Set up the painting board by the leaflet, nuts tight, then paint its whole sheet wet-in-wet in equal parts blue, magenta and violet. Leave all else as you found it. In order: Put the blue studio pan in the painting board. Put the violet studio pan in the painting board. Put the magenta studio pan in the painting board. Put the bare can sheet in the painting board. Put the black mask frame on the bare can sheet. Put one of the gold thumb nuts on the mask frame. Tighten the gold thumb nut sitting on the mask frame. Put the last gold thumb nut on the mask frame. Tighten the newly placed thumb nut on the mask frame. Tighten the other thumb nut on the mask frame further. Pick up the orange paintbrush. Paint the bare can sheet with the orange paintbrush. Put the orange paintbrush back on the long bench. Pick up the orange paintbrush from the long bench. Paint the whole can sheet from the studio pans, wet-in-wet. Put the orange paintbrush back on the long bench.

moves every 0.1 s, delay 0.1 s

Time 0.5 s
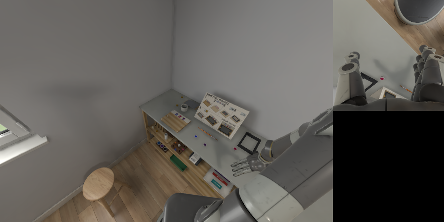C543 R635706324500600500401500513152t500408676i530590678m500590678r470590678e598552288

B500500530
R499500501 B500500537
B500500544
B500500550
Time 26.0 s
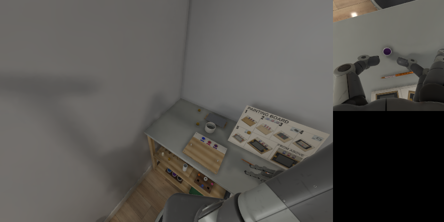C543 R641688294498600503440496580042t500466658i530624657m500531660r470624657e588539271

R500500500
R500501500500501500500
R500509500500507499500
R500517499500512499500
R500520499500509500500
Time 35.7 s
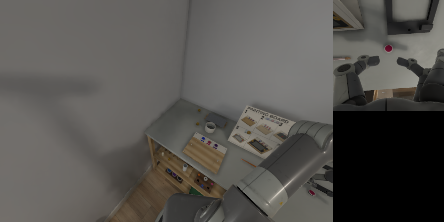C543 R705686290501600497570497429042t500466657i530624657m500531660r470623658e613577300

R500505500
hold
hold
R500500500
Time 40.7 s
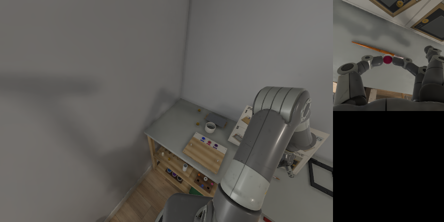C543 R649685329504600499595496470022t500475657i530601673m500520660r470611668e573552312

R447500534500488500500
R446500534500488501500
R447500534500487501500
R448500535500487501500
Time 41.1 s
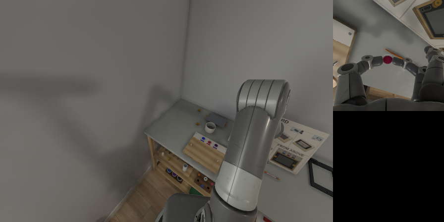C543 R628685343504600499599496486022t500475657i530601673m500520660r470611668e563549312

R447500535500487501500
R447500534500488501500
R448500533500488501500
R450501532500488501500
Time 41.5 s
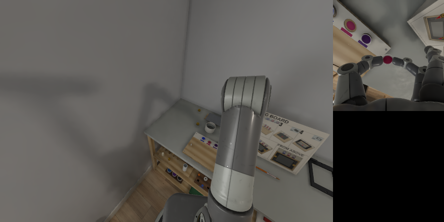C543 R605685359504600500600496506022t500475657i530601673m500520660r470611668e550547313

R454501530500489500500
R461502526500490500500
R469503520501492501500
R479505513501495501500
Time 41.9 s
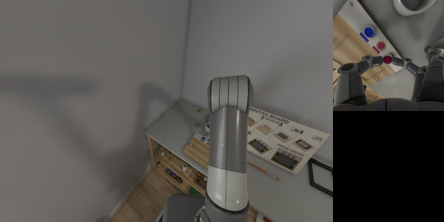C543 R587686371504600500597496522022t500475657i530601673m500520660r470611668e541547315

R489506507
R496505503500499500500
R499502501
hold
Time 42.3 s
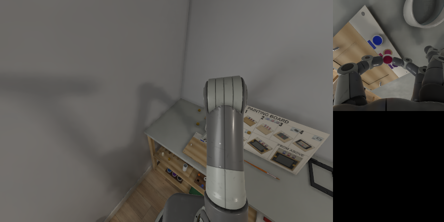C543 R582689374504600501597496526022t500475657i530601673m500520660r470611668e539549317

hold
hold
R501507501
R501514501
R501516501
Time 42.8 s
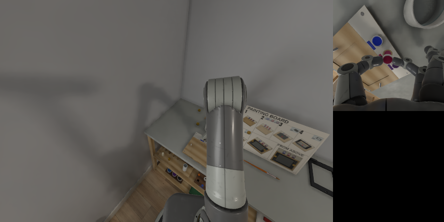C543 R582691374504600501597496525022t500475657i530601673m500520660r470611668e540551319

R500513500
R500509499
R500506499
R500503500
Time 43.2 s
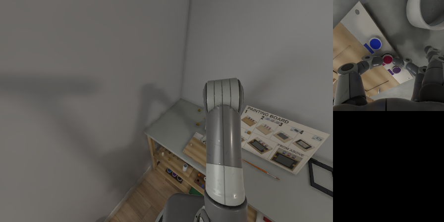C543 R582696374504600501597496525022t500475657i530601673m500520660r470611668e540553321

hold
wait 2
Rt500501500m500499500
Rt500499500m500501500
R500499500t500497500m500502500
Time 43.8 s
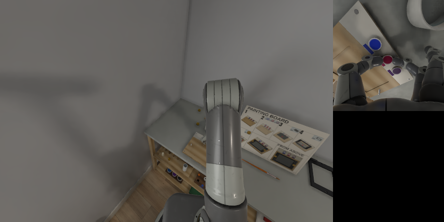C543 R582696374504600501597496525022t500475657i530601673m500520660r470611668e540553321

R500496500t500496500m500504500
R500491500t500492500i500509495m500510500r500505496
R500481500t500494500i500516490r500508494
R500472499t500496500i500518488r500508493
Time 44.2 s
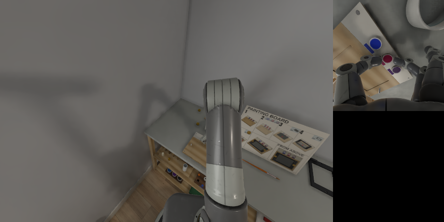C543 R582694374504600501597496526030t500471658i530602672m500524660r470612667e540552320

R500469500i500514490r500508493
R500473500r500506494
R501481500i500506496r500505496
R500488500
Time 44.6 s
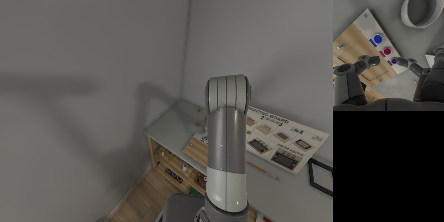C543 R582682374504600501597496525040t500467657i530621660m500530660r470622659e538546313

Ri500502498r500501499
hold
R500500500
Rr500501499
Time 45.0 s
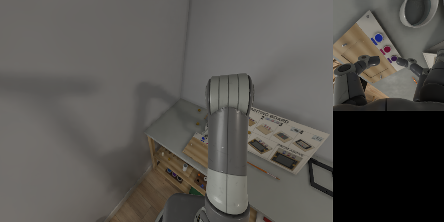C543 R582679374504600501597496525040t500467657i530624657m500530660r470624658e538545312

Rt500500501m500501501
Rt500494508i500496504m500506506r500496504
Rt500476519i500485512m500526517r500485512
Rt500457519i500475517m500546518r500474517
Rt500452512i500474516m500551511r500472517
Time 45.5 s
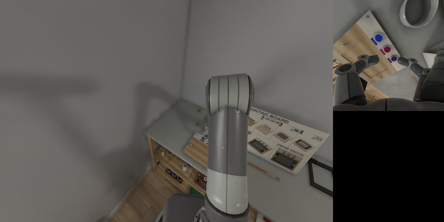C543 R582679374504600501597496525069t500454671i530616664m500546673r470616664e538545312

Rt500466503i500479511m500534502r500479511
Rt500482498r500489505
Rt500490497m500504499
hold
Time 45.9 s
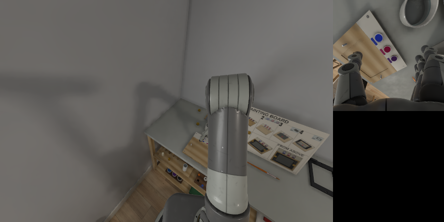C543 R582679374504600501597496525152t500413678i530593677m500589679r470592678e538545312

R501500501t500500498i500495500m500497499r500496500
R505500507500498500500t500510499i500487500m500489500r500488500
R511500516500494500500t500511500m500489500r500488500
R520500531500489500500t500510500i500489500m500489500r500489500
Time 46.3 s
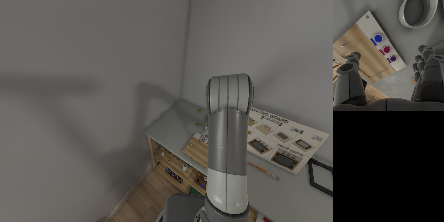C543 R583679376504600501596496527149t500413676i530585679m500585678r470585678e539545313

R528501544500485501500t500508500i500496500m500491500r500496500
R533501551500483501500t500507500i500496500m500497500r500496500
R535500552500482500500i500496500m500497500r500496500
R533500551501482500500t500499500r500496500
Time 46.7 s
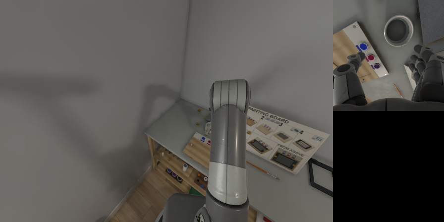C543 R596679396502600501587498550125t500425677i530574678m500573679r470575678e550559326

R531501549501483501500t500500499i500497500
R529501543501485501500t500498500i500501500m500501500r500501500
R525501537501487500500t500502500i500499500m500499500r500498500
R521502534501489500500t500500499i500501500m500501500r500501500
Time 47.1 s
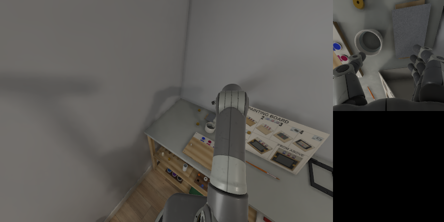C543 R608679414501600501574499568124t500425676i530572678m500572679r470572678e561573334

R519503531501490500500t500504500i500498500m500499500r500498500
R516506525501492500500t500500499i500501500m500501500r500501500
R510507514501495500500t500503500i500499500m500499500r500498500
R504506506t500500499m500501500r500499500
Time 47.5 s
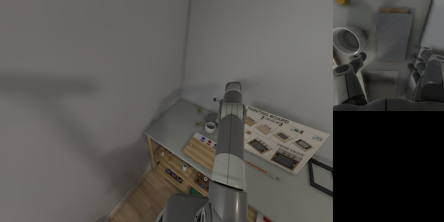C543 R617681427501600501562499579123t500426676i530572678m500572679r470572678e572596341

R501503502t500501500m500500499
R500501501t500504501i500498500m500498500r500498500
Rt500499500i500499500m500499500r500500499
Rt500499500r500501500
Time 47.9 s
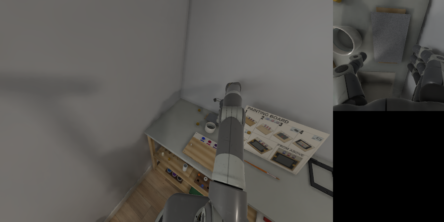C543 R618682428501600501561499579121t500428676i530571678m500572678r470571678e572597341

R500502500i500501500r500501500
R499507502
R498512503500500499500
R498514503
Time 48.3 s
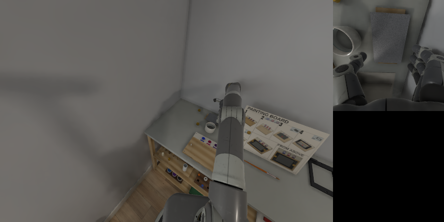C543 R618683429501600501561498579121t500427676i530571678m500571678r470571678e573598342

R498514503
R499516502
R500516500
R500513500
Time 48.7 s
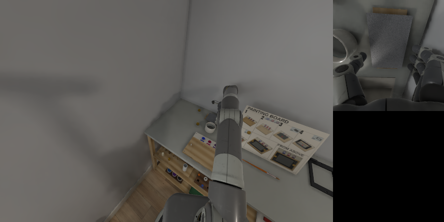C543 R617690430502600501561498579121t500427676i530571678m500571678r470571678e572602343

R500511500
R500509500
R500505500
R500502500
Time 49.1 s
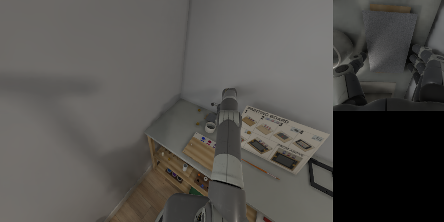C543 R617695430501600501561498579121t500427676i530571678m500571678r470571678e573604343

hold
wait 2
Rt500505500i500496500m500496500r500495500
hold
Rt500505500i500496500m500496500r500495500
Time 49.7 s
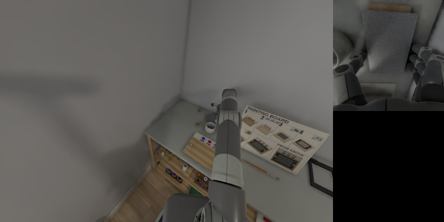C543 R617696430501600501561498579120t500427676i530571678m500571678r470570678e573605343

Ri500496500m500496500r500495500
Ri500495500m500496500r500495500
Rt500502500m500496500r500495500
Rt500503500i500495500m500495500r500494500
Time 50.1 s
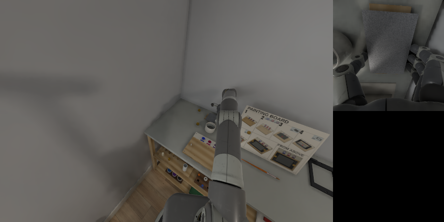C543 R617696430502600501561498579110t500432676i530564678m500565678r470563678e573605343

Rt500499500i500495500m500495500r500499500
Ri500501500m500495500
Rt500502500i500501500m500501500r500498500
Rt500504500i500501500m500501500
Rt500505500i500498500
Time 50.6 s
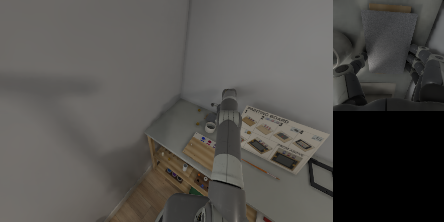C543 R617696430502600501561498579108t500430676i530563678m500561678r470562678e573605343

Rt500503500m500499500
hold
hold
R500496500
R500490500
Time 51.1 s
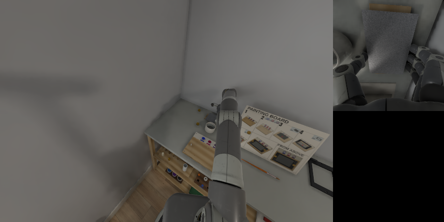C543 R617696430501600501561498579108t500432676i530563678m500563678r470562678e573605343

R500478499
R499467498
R495458493
R492454486
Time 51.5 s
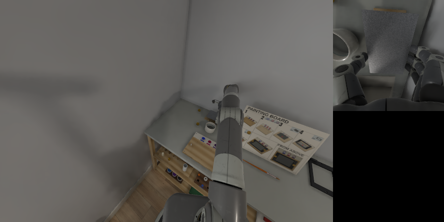C543 R616682429502600502561498579108t500432676i530563678m500563678r470562678e571595341

R487458477
R483467470
R479477464
R476485460
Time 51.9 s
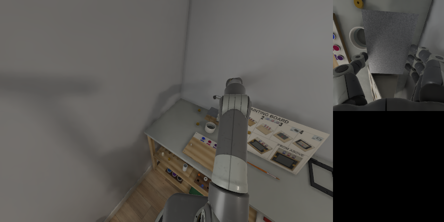C543 R609667417502600502561497579108t500432676i530563678m500563678r470562678e562570332

R474491456
R472496452499499500500
R470499448
R469500445
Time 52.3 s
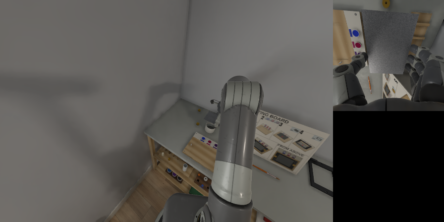C543 R599665399502600503560497580108t500432676i530563678m500563678r470562678e555555321

R468500445
R468500445
R468502446
R469506447
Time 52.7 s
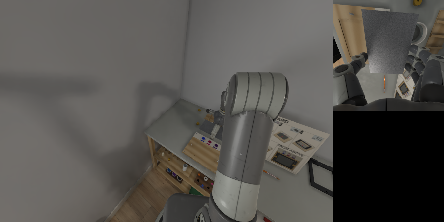C543 R584665375502600503560496580108t500432676i530563678m500563678r470562678e547540304

R471512450
R475520457
R480527465
R487529478
